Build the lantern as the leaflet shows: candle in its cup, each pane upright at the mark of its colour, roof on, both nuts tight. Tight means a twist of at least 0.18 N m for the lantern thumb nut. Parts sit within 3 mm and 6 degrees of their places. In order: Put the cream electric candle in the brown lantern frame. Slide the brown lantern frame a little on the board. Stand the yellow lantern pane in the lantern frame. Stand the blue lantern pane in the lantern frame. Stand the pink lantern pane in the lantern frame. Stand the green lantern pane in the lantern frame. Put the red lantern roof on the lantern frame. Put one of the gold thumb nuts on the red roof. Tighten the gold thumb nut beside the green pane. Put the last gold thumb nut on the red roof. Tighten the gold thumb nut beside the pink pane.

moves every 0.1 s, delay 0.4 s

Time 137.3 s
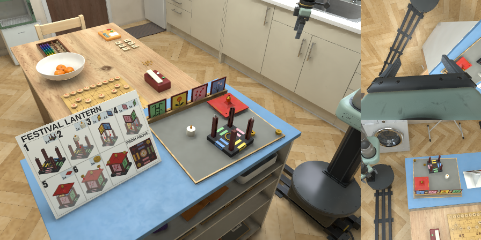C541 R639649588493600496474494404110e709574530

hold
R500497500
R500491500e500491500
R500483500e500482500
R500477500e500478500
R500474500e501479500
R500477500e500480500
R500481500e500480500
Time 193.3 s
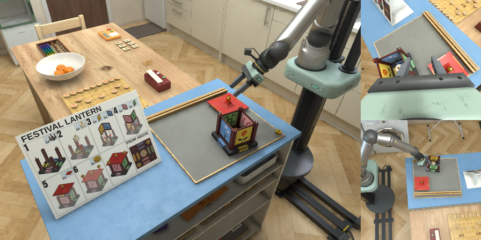C541 R550671498434575496496502600055e647571542

R502537508502516503500
R501527503501510502500
R500518501501506501500
R500509501
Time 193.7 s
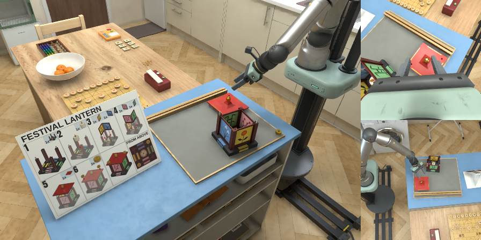C541 R556681520438575522535500594055e650574536

R500503500500501500500
hold
hold
hold
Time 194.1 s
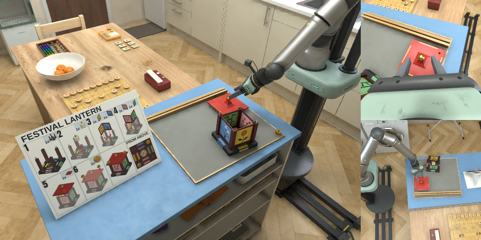C541 R556694522441573535551500586055e648585524

R495511503500500500486
R491521506
R489521506
R491515506
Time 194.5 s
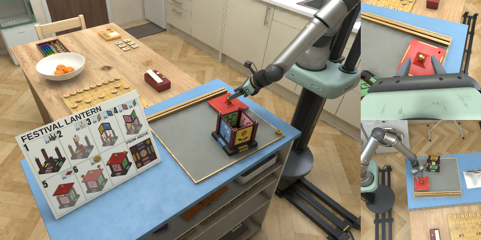C541 R556695522441573536552500586055e648586524

R495508504
hold
R500500500
R500500500500500500460
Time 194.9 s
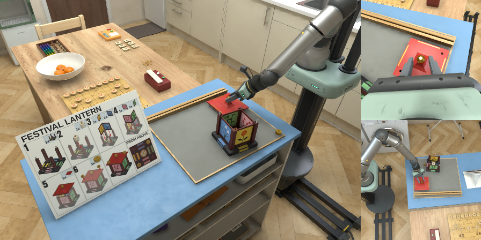C541 R552702525441573536552500586041e645591520

hold
hold
hold
hold
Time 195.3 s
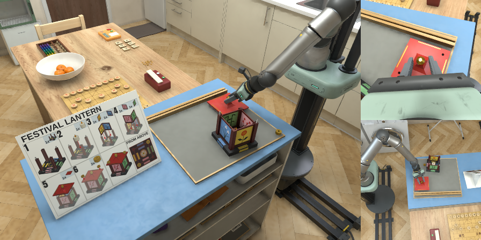C541 R551704525441573536552500586038e644593519

hold
R500480499499494497500
R500459497499487494500
R501446497499479491500
R501444492498472490500
R500448481497469491500
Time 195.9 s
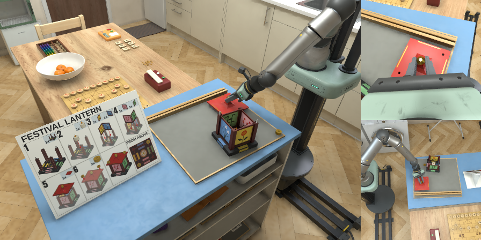C541 R552703525441573535550499586021e644593519

R499456468497467493500
R499468453497466497500
R499478443496466500500
R499487435496467502500
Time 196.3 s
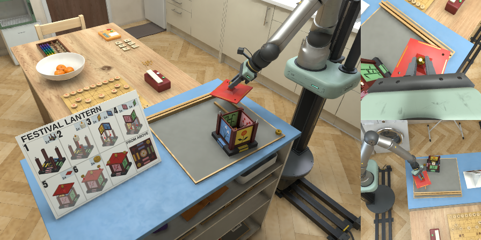C541 R552680522443581512517497599021e643572543

R498493432496468504500
R499494433495470506500
R500495438494473507500
R500500449495478507500
